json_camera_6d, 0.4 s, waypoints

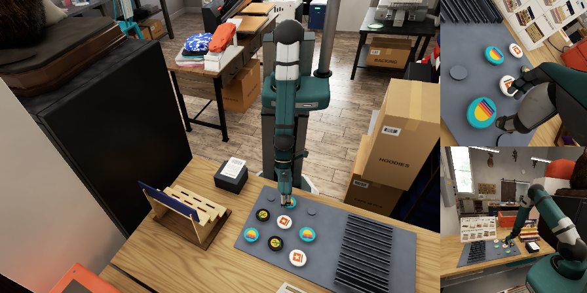R 257 199 1042, 13 66 74, -15 75 -64, 45, tips 15 17 125, 24 77 126, 6 77 125. Base. Camera 1845, -13 -72 -68
{"arm": {"position": [0.257, 0.199, 1.042], "rotation": [0.980, 0.033, -0.197, -0.154, 0.752, -0.640], "gripper": 0.045, "thumb": [0.015, 0.017, 0.125], "index": [0.024, 0.077, 0.126], "middle": [0.006, 0.077, 0.125]}, "base": [0.000, 0.000, 0.000]}

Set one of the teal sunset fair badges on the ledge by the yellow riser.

{"arm": {"position": [0.282, 0.201, 1.046], "rotation": [0.979, 0.028, -0.200, -0.152, 0.755, -0.638], "gripper": 0.045, "thumb": [0.015, 0.017, 0.125], "index": [0.024, 0.077, 0.126], "middle": [0.006, 0.077, 0.125]}, "base": [-0.001, 0.000, 0.001]}
